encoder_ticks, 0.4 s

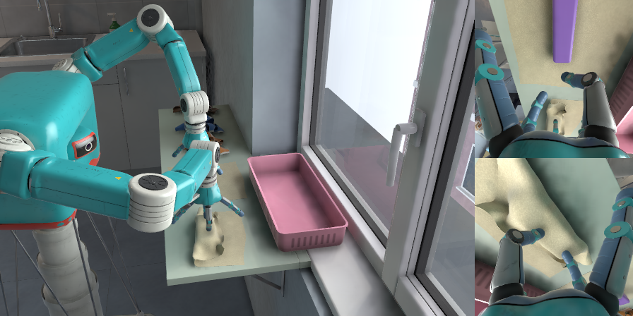R joints 77 34 -75 93 80 -84 -22, 456 -94 41, 0 0 -100, -9 100 0, 43, tips 0 -28 123, 96 0 108, 0 28 123, -96 0 108. L joints 122 36 -127 104 -57 44 115, 430 126 98, -1 0 -100, 64 77 -1, 35, tips 0 24 123, 96 0 109, 0 -24 123, -92 0 112. Torso joints 383. Base. Camera 465 -1093 768, 7 88 -47, 100 -8 -1
2920,2439,1197,3108,2959,1087,1799,43,0,-28,123,96,0,108,0,28,123,-96,0,108,3436,2461,601,3236,1398,2552,3357,35,0,24,123,96,0,109,0,-24,123,-92,0,112,383,0,0,2048

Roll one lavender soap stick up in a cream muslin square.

2922,2433,1196,3090,2958,1087,1788,44,0,-28,123,96,0,109,0,30,125,-96,0,109,3435,2461,602,3235,1399,2552,3356,35,0,24,124,96,0,109,0,-25,123,-96,0,108,383,0,0,2048
